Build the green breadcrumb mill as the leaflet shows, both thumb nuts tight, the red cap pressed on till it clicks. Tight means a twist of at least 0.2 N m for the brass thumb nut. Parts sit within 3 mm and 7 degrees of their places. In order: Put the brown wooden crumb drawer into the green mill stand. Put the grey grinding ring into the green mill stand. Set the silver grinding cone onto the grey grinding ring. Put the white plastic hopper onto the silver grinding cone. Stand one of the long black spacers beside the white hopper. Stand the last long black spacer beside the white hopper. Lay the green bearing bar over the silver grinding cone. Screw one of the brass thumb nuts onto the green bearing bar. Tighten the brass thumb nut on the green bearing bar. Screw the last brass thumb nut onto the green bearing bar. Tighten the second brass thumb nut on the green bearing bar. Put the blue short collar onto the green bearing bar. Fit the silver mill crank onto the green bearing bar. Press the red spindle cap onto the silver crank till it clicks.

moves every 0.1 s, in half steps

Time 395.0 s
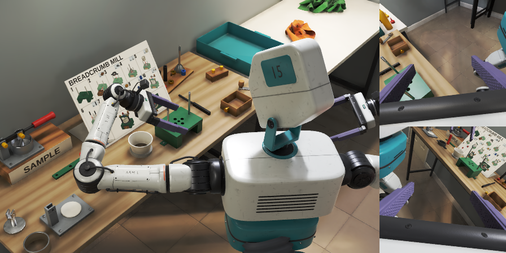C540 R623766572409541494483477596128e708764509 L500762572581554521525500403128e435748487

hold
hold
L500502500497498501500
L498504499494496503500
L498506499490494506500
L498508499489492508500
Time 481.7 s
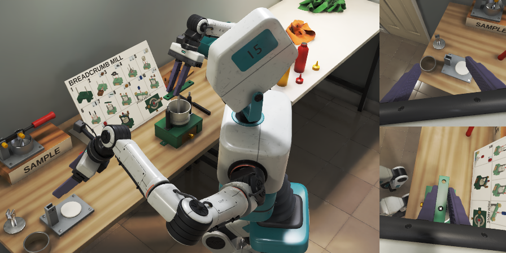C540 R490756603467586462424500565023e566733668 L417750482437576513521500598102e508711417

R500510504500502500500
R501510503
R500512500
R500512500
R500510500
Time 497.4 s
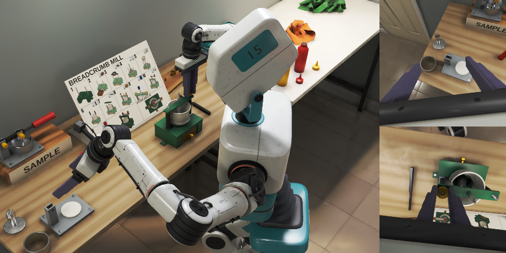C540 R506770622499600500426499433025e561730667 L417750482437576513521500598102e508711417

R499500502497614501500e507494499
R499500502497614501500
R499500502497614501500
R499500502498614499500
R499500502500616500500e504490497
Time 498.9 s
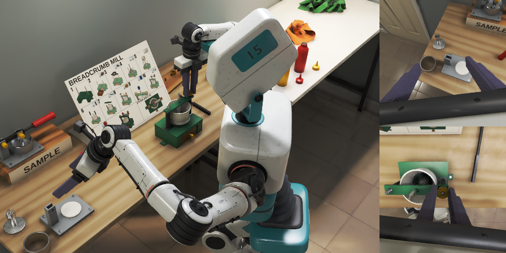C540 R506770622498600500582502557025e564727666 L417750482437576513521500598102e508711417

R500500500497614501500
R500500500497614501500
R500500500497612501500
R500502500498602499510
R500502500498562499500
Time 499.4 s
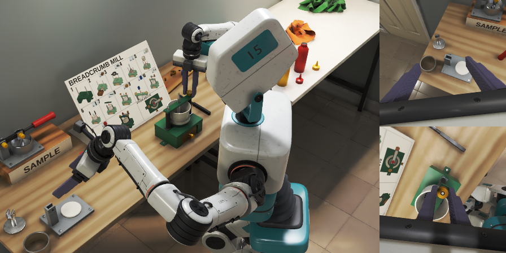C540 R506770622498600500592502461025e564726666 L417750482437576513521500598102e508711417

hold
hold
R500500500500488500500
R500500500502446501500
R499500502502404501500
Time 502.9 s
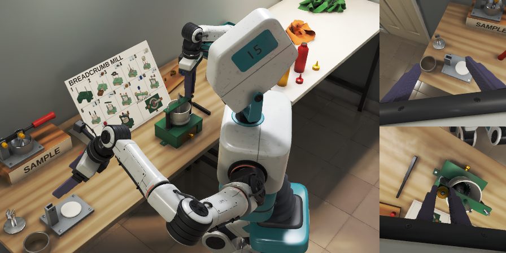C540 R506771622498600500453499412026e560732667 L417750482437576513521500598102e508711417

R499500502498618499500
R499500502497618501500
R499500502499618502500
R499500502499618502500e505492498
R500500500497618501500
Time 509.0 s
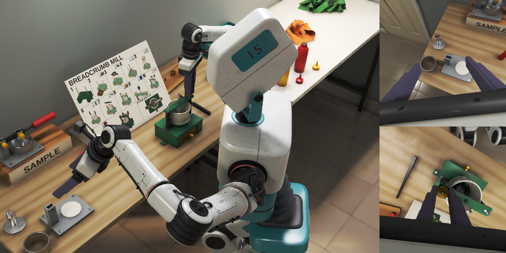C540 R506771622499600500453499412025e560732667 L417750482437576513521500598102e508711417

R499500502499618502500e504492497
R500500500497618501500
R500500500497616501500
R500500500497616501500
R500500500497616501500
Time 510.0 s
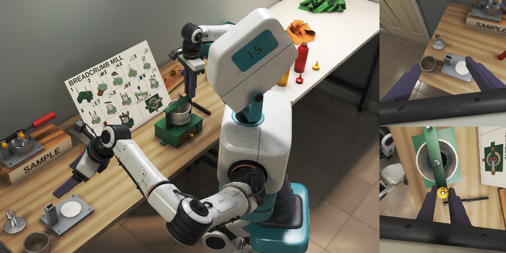C540 R507771622499600500461500592025e561730667 L417750482437576513521500598102e508711417

R497500501499616502500
R497500501497616501500
R497500501497616501500
R497500501499618502500
R496500503499618502500e505492498
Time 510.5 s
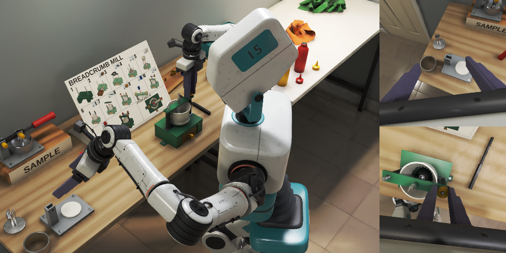C540 R506771622499600500566501575025e562729667 L417750482437576513521500598102e508711417

R496500503499616502500
R498500504499616502500
R498500504497616501500
R498500504497616501500e505496498
R498500504500606500510
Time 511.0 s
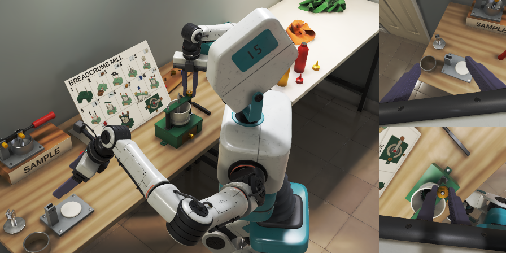C540 R506771622498600499597501475025e563728667 L417750482437576513521500598102e508711417

R498500504500564500500
hold
hold
R502500501502488501500
R503500499502444501500
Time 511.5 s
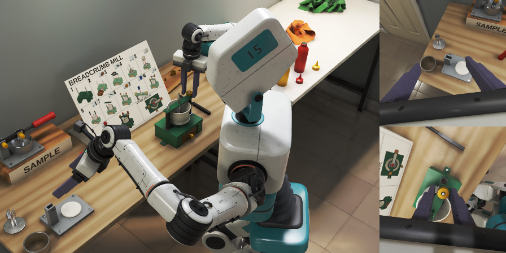C540 R506771622498600500594502467035e563728667 L417750482437576513521500598102e508711417

R501500498503402499500
R500500500503386499500e498498499
R500500500503384499500
R500500500502384501500
R500500500502384501500
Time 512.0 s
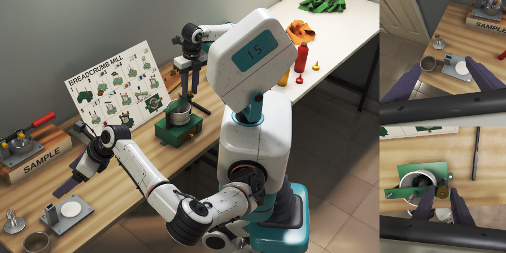C540 R506771622498600500573502568035e563729667 L417750482437576513521500598102e508711417

R500500500503384499500e500498500
R500500500503384499500
R498500499502384501500
R500500500502384501500
R500500500503384499500
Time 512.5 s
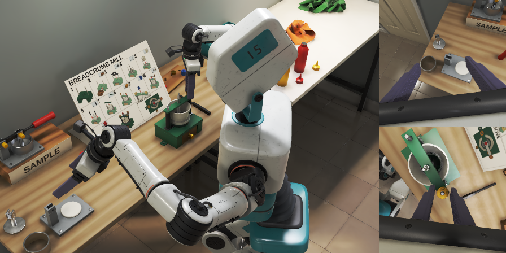C540 R506771622498600500470499595035e562730667 L417750482437576513521500598102e508711417

R500500500503384499500e500498500
R499500502502384501500
R500500500502384501500
R500500500503384499500
R500500500503382499500
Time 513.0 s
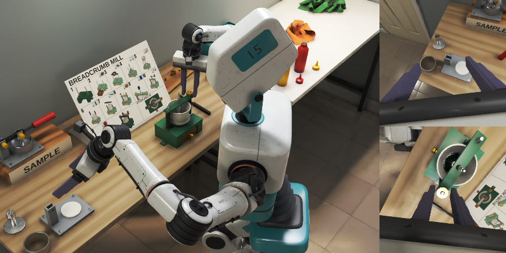C540 R506771622498600500401498515035e561731667 L417750482437576513521500598102e508711417

R500500500503382499500e500500500
R500500500503384499500
R500500500503384499500
R500500500503384499500
R500500500503384499500e502498501
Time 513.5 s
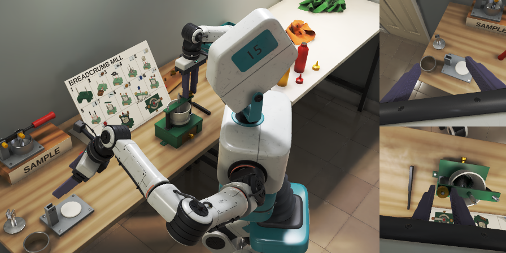C540 R506771622498600500444499417035e560732667 L417750482437576513521500598102e508711417

R500500500503384499500
R500500500503384499500
R500500500502396501487
R500500500500438500500
hold
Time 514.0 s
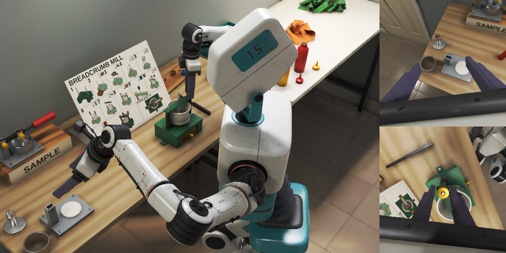C540 R506771622498600500524500403029e560733667 L417750482437576513521500598102e508711417

R500500500500498500500
hold
hold
R499500502500500500494
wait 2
R499500502500552500500
R499500502498600499500
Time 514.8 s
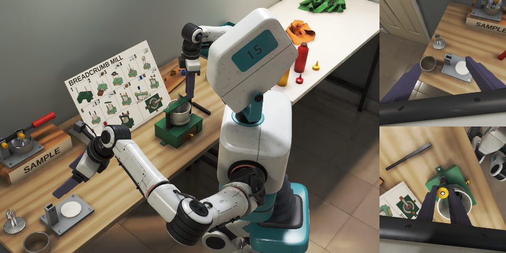C540 R506771622498600500509500400026e560733667 L417750482437576513521500598102e508711417

R499500502498616499500e507490499
R499500502497618501500
R499500502499618502500
R500500500498618499500
R500500500497616501500
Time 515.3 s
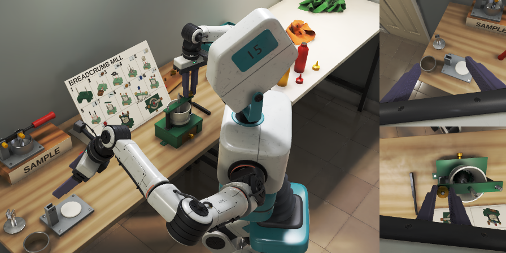C540 R506771622498600500414499449025e561732667 L417750482437576513521500598102e508711417

R500500500497616501500
R500500500497616501500e507494499
R500500500497616501500
R498500499497618501500
R498500499497618501500
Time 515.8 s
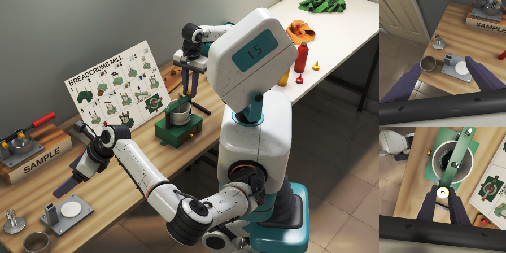C540 R506771622498600500416499555025e561731667 L417750482437576513521500598102e508711417

R498500499498616499500e501492498
R497500501498616499500
R497500501499616502500
R497500501499616502500e504498500
R497500501497616501500
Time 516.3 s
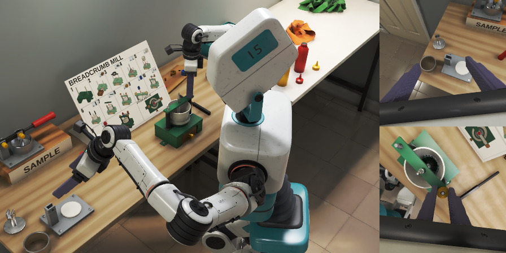C540 R506771622499600500513500599025e562730667 L417750482437576513521500598102e508711417

R497500501497618501500e505494498
R497500501499618502500
R499500502499616502500
R499500502497616501500
R499500502497616501500e505494498
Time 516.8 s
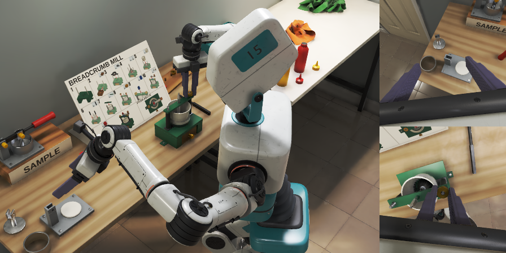C540 R506771622498600500595502532025e563729667 L417750482437576513521500598102e508711417

R499500502497618501500
R499500502500610500510
R499500502500566500500
R499500502500522500500
hold
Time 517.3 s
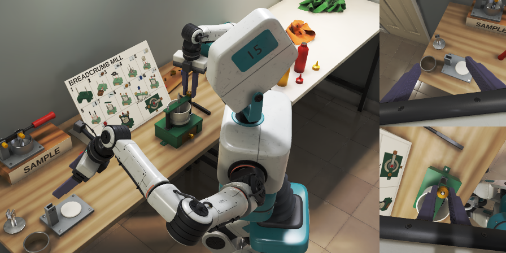C540 R506771622498600500591502458033e563728666 L417750482437576513521500598102e508711417

hold
hold
R502500501500492500500
R502500501500452500500
R500500500502412501500e503498499
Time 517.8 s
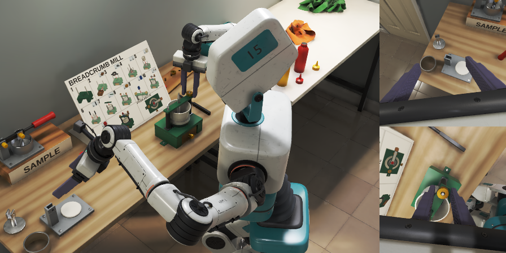C540 R506771622498600500596502473035e563729667 L417750482437576513521500598102e508711417

R498500499503394499500
R500500500503390499500
R500500500502392501500
R500500500502392501500
R500500500503390499500e499502502
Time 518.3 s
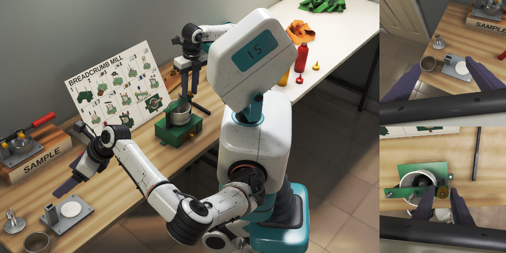C540 R506771622498600500572501569035e562729667 L417750482437576513521500598102e508711417

R500500500503390499500
R500500500502392501500
R500500500502392501500e500502500
R500500500503390499500
R500500500503390499500
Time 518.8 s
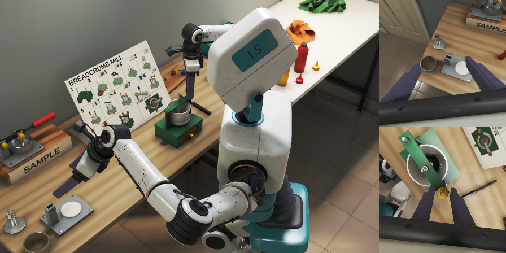C540 R506771622498600500476499597035e562730667 L417750482437576513521500598102e508711417

R500500500500392500500
R500500500500392500500e502504501
R500500500503390499500
R500500500503390499500
R500500500502392501500
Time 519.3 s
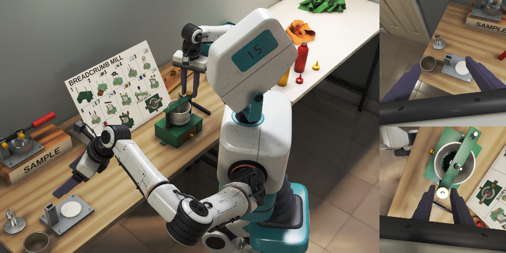C540 R506771622498600500404498527035e561731667 L417750482437576513521500598102e508711417

R500500500502392501500e502502501
R500500500503390499500
R500500500503390499500
R500500500503392499500
R500500500503392499500e500498500
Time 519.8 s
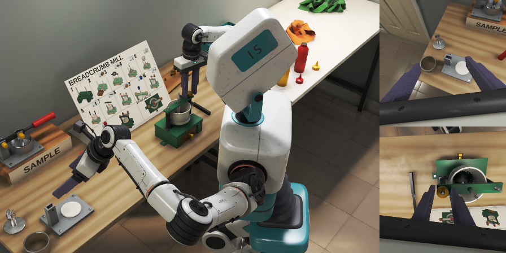C540 R506771622498600500429499430035e560732667 L417750482437576513521500598102e508711417

R500500500503390499500
R500500500502390501500
R500502500503392499500
R500500500503400499477
R500500500500438500500e503498499
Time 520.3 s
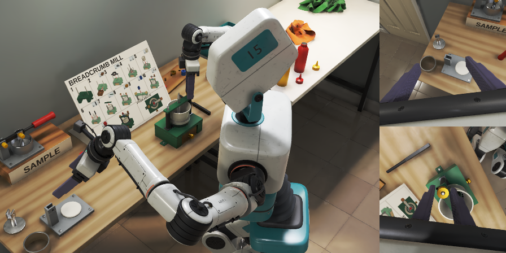C540 R506771622498600500523501403035e560733667 L417750482437576513521500598102e508711417

R500500500500478500500
hold
hold
hold
R499500502500510500500
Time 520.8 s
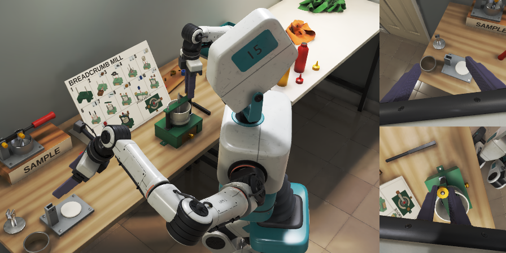C540 R506771622498600500533501405025e560733667 L417750482437576513521500598102e508711417

R499500502500548500500
R499500502498590499500
R499500502497610501500
R499500502497612501500e507494499
R500500500497612501500
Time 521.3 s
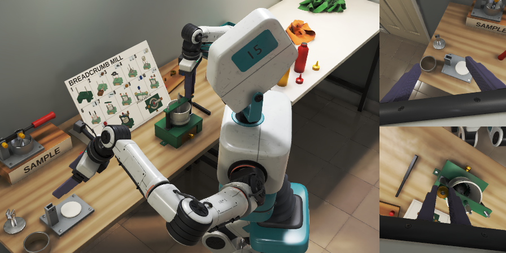C540 R506771622498600500456500410025e560732667 L417750482437576513521500598102e508711417

R500500500497614501500
R500500500497612501500
R500500500497612501500
R500500500496612503500e505498498
R500500500496612503500
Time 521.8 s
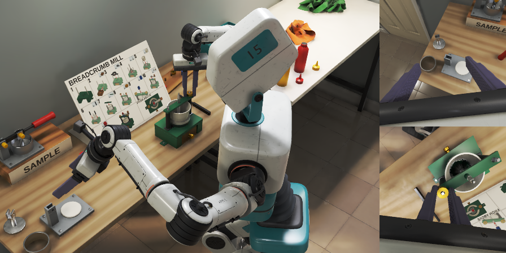C540 R506772622499600500400499497025e561731667 L417750482437576513521500598102e508711417

R500500500497612501500
R499500502497612501500e505494498
R497500501497610501500
R497500501497612501500
R497500501497612501500
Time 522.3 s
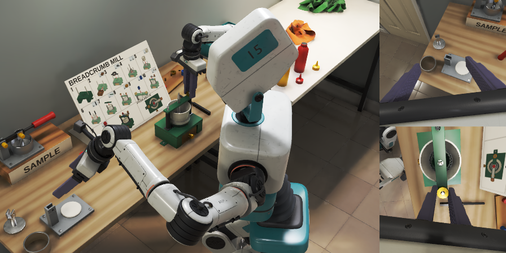C540 R506772622498600500449499586025e562731667 L417750482437576513521500598102e508711417

R497500501497612501500
R497500501497612501500e507494499
R497500501497604501500
R497500501500564500500
R499500502500522500500
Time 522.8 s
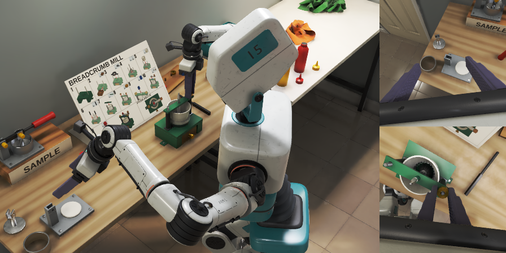C540 R506772622498600500537501593025e562729667 L417750482437576513521500598102e508711417

hold
hold
R499500502500520500500
R497500501500540500500
R499500502499546502500
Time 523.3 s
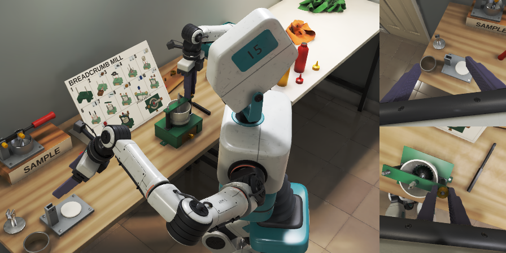C540 R506772622498600500552501585025e562729667 L417750482437576513521500598102e508711417

R499500502499546502500
R499500502498548499500
R499500502498548499500
R500500500500498500500
hold
